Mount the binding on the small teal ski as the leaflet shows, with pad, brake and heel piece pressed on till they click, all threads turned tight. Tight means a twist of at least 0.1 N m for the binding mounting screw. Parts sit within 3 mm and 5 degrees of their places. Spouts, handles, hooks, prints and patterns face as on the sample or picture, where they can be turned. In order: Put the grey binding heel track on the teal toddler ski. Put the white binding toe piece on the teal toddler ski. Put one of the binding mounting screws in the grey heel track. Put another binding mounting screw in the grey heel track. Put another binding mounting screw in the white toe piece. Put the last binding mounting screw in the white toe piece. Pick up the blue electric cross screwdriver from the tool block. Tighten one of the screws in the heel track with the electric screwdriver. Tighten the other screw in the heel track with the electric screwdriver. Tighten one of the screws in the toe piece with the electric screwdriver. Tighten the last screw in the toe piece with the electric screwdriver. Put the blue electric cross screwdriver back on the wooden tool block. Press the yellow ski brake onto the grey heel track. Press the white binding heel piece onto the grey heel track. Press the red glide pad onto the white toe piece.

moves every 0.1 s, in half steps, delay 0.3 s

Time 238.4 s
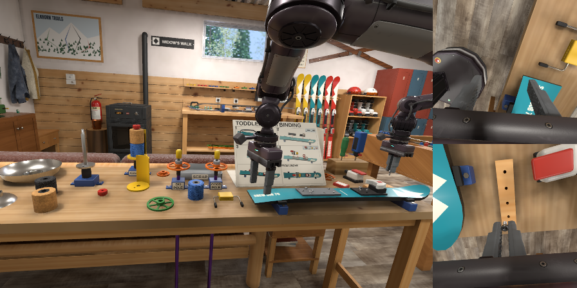C514 R697572471499600500486499599009e755478432 L538568397500600500465500594068e529470329

R411488431
R414490431500500500500
R416492429
R413494429e412480541
R413498429e399474537
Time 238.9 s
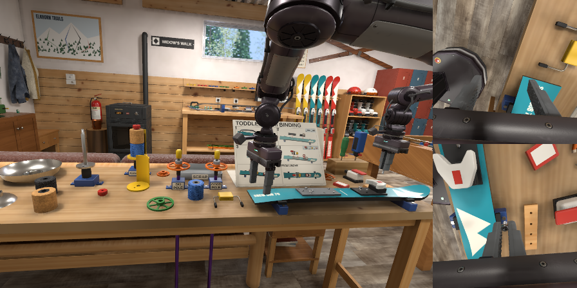C514 R673568453500600500486500599009e742475441 L538569397500600500465500594068e529470329

R420510436e402492531
R430530443e406512524
R451542459
R477542478
R494528492
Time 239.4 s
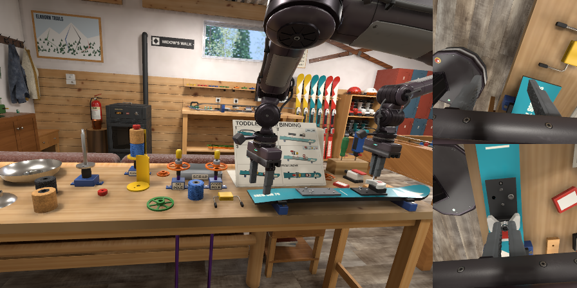C514 R650570435500600500486500599009e716473450 L537569397500600500465500594068e529470329

R501512499
R503502500500500500500
hold
hold
R501502499
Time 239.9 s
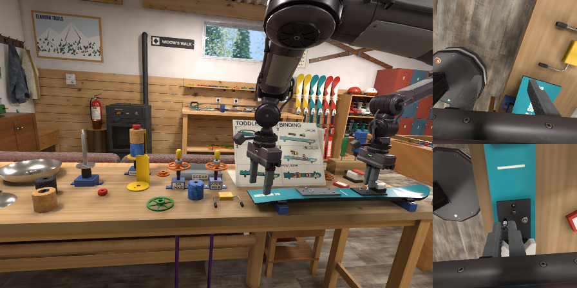C514 R647577432500600500486500599009e710476451 L538569397500600500465500594068e529470329

R501506499
R503508500
R503508500
R503508500
R501508499
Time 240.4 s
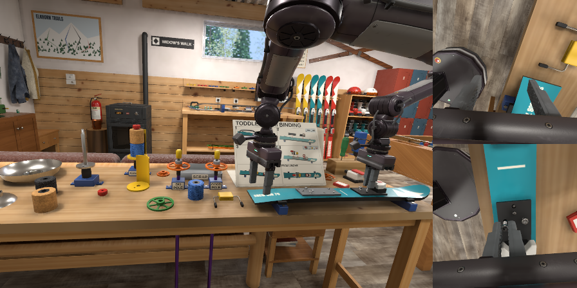C514 R647578432500600500486500599009e710477452 L537569397500600500465500594068e529470329

R501510499
R501510499
R503508500
R503508500
hold
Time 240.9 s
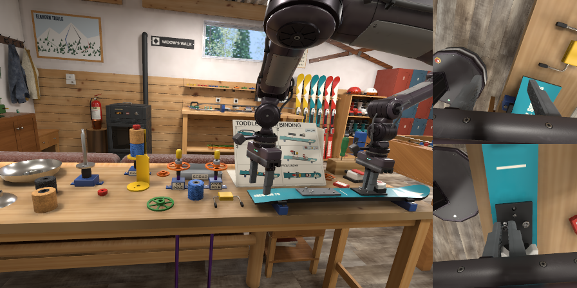C514 R646581432500600500486500599009e709479452 L537569397500600500465500594068e529470329

hold
hold
R501498499500500500511
hold
hold
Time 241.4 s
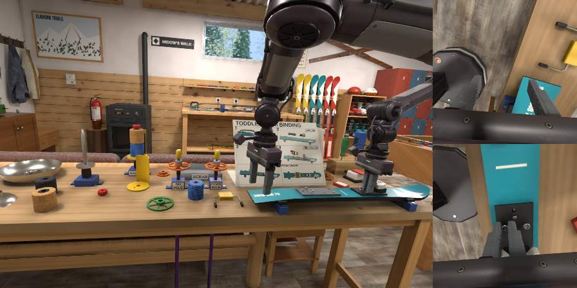C514 R647582432500600500486500599009e709479452 L537569397500600500465500594068e529470329

hold
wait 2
R501498499
R503490500
R504484498
R503482497
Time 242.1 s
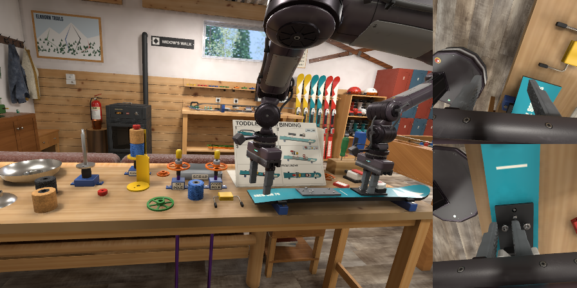C514 R646582432500600500486500599020e709479452 L537569397500600500465500594068e529470329

R503484497
R503490500
hold
hold
hold
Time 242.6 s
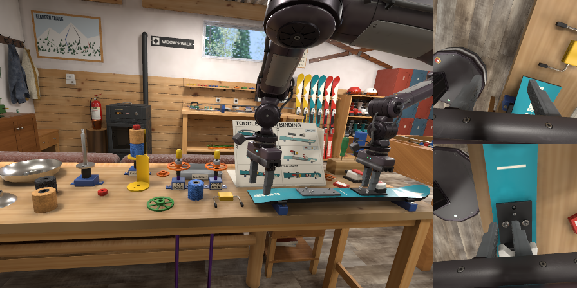C514 R647578432500600500486500599020e710478452 L537569397500600500465500594068e529470329

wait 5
R506484503500502500540
R510468512500506500540
R519456532501516501540
R528452549500526500540
R537452565500532500500e553472487
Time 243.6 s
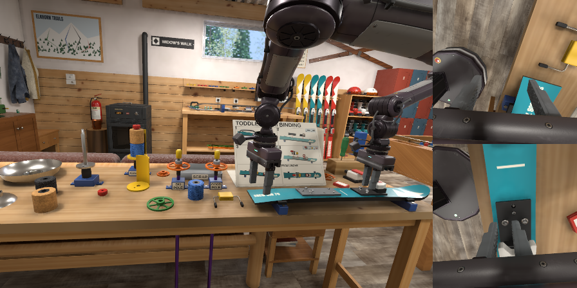C514 R647575434501600500488500599025e712476451 L537569397500600500465500594068e529470329

R543454576500536500500e549462483
R545456581500540500500e545464482
R545456581500540500500e538476483
R545456581500540500500e529474483
R545458581500540500500e522472485
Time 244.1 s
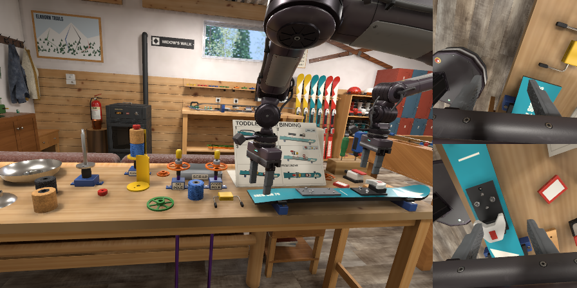C514 R656564450500600500515500599065e726468447 L537569397500600500465500594068e529470329

R542456581500540500500e511484491
R542456581501538499500
R544458579501538499500e498482496
R544458579500540500500e490474496
R544456579500540500500e483478501
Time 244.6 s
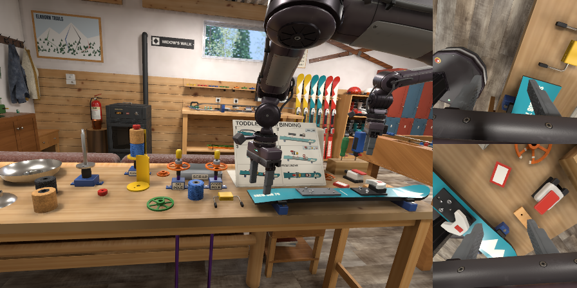C514 R667552472500600499551501586065e733462443 L538569397500600500465500594068e529470329

R544456579501540499500
R545460581501540499500
R544466582500540500500e455482510
R545474583500540500500e442486515
R545478586503542500500e436502519
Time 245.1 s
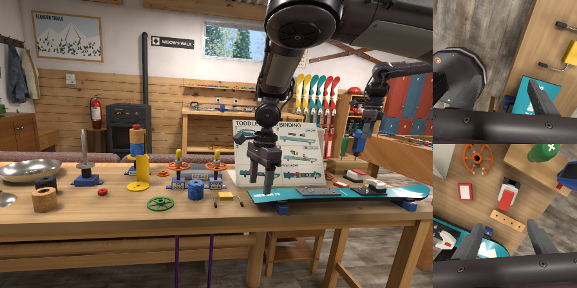C514 R679540495500600499580501561065e730458443 L538569397500600500465500594068e529470329

R543490576501538499500
R537496565501532499500
R527498547501524499500
R517498529501516499500
R507498512503508500500
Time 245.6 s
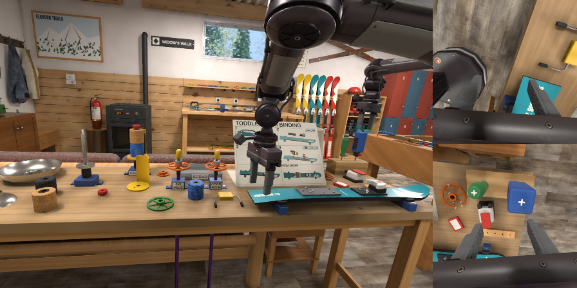C514 R691535518499600499596501527065e713459448 L538569397500600500465500594068e529470329

hold
hold
hold
R503500494
hold
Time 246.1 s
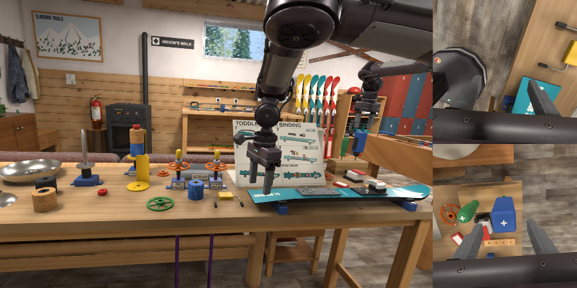C514 R694535524500600500598500517065e705462449 L538569397500600500465500594068e529470329

R500500492
hold
hold
R503500491
hold
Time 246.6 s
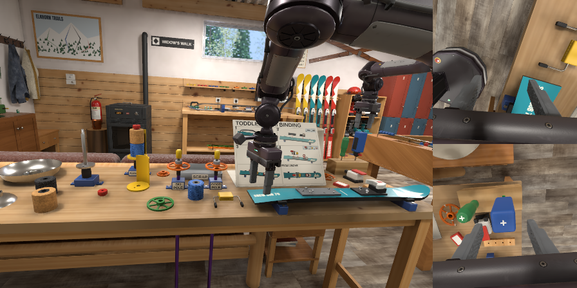C514 R694535524500600500598500517065e706462449 L538569397500600500465500594068e529470329

hold
R498514493
R500530492500502500500
R500542492
R501548493
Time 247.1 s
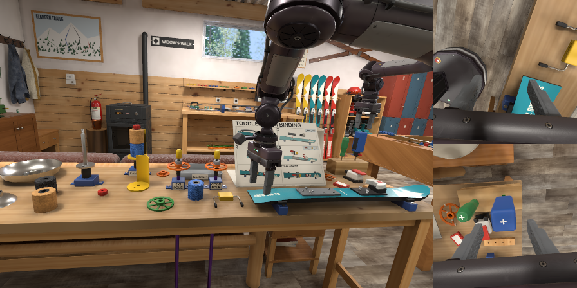C514 R694536524500600500598500517065e707462449 L538569397500600500465500594068e529470329

R503552494500500500500
R501550496
R501546496
R501542496
R500534494
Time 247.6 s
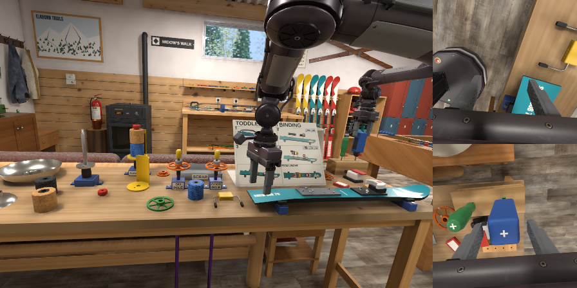C514 R693549523500600500599500517065e710468450 L538569397500600500465500594068e529470329

R500522494
R501510496
hold
hold
hold
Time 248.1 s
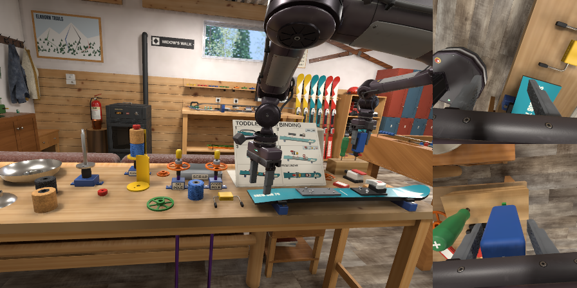C514 R693558523500600500599500516065e710472451 L538569397500600500465500594068e529470329

hold
hold
R501496496
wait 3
R500498494500500500460
R500500494500500500460
R501500496500500500460
hold
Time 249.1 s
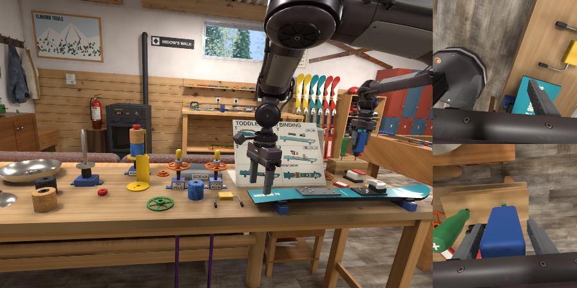C514 R693557524500600500599500517065e710472451 L538569397500600500465500594068e529470329

R503498494500500500460
R503498494500500500460
R501498493500500500490
R501498493500500500490
R500488494500500500490
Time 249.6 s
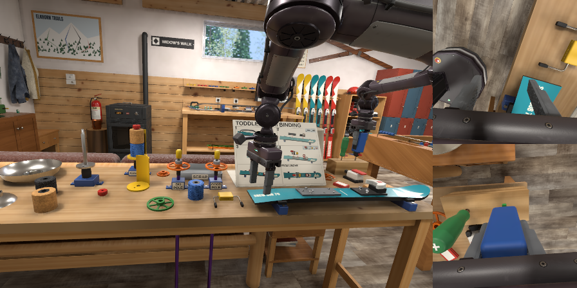C514 R693557524500600500599500517042e710472451 L538569397500600500465500594068e529470329

R500470494
R500442494
R501414493
R500398492e477454492
R500392486
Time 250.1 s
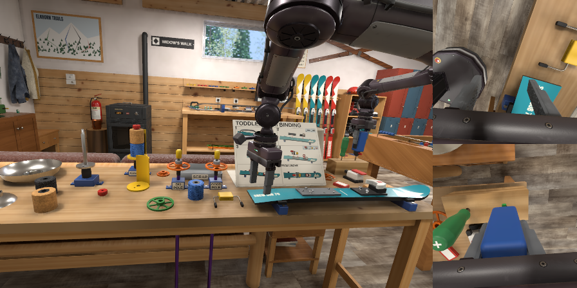C514 R693554524500600500599500517042e710469451 L538569397500600500465500594068e529470329

R493410469
R486442445
R481468427
R473484415
R460496405e553482476
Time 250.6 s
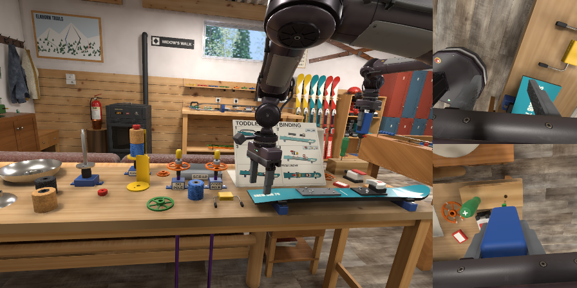C514 R692529520500600500599500517042e715455446 L537569397500600500465500594068e529470329

R447504404e533480479
R439508407e515484487
R432508412e501492496
R428508416e487494502
R421508423e469484504
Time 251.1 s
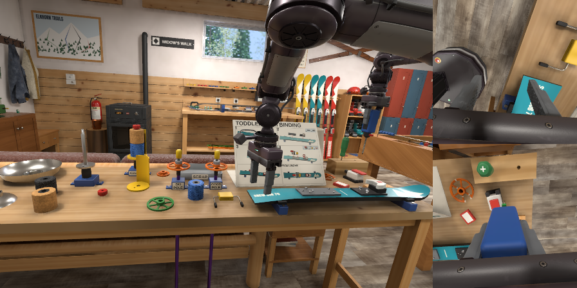C514 R682528496500600501599500517042e730449439 L538568397500600500465500594068e529470329

R418508429e455482507
R416508432e447488513
R413508435497500500500e438494516
R410508441e431496515
R409508442e425498512
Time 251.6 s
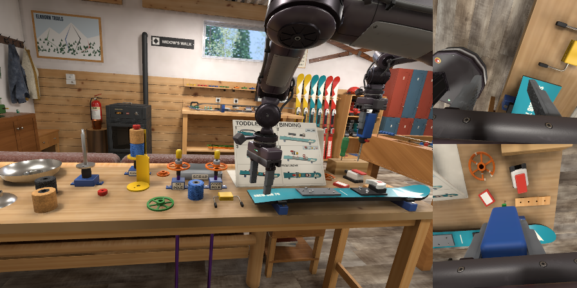C514 R661531476500600500599500517042e723446440 L538569397500600500465500594068e529470329

R409508445e420500510
R408506446e415502506
R408506449e412504503
R408508449e409508497
R409508448e409510492
